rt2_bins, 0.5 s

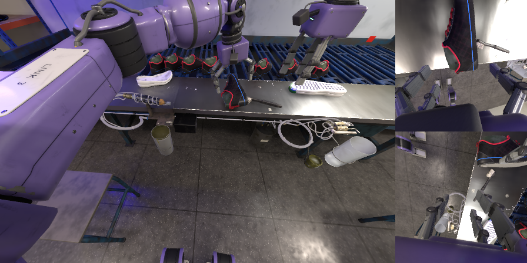R 656 -284 215, 0 0 -100, 100 -3 0, 61. L 739 -106 118, 4 -24 -97, 20 -95 24, 128. Camera 213 6 424, 64 5 -77, 8 -100 0

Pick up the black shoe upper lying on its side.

0 148 134 115 128 128 59 133 128 128 128 128 128 128 0
